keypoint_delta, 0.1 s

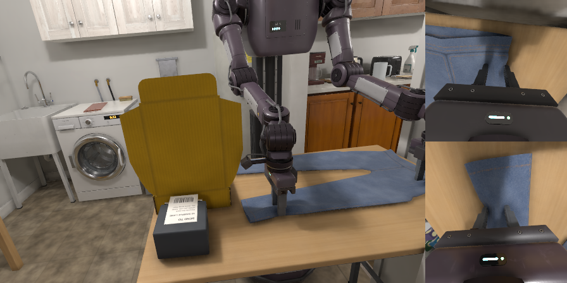R 151 421 564, 0 100 0, -9 0 100, 37. L 622 421 641, 0 100 -1, 9 -1 -100, 35. Base. Camera 436, -3 35 94, 100 8 0

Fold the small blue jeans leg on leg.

R500504504498500504499500495 L500504503500500504501500495 B500500500
